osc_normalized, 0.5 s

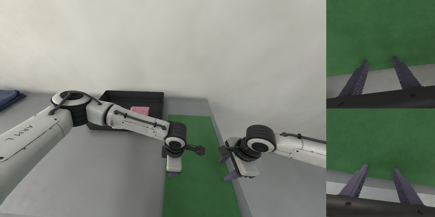R 350 -250 35, 0 0 -100, 100 4 0, 62. L 340 -13 34, 0 0 -100, -100 -3 0, 60. Base. Head 6 43. Camera 153 8 569, 73 7 -68, 10 -100 0

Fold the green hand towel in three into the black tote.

[0.002, 0.005, -0.106, -0.005, 0.000, 0.000, 0.08, -0.003, 0.000, -0.110, 0.000, 0.000, 0.000, 0.06, 0.000, 0.000, 0.000, 0.000, 0.000]
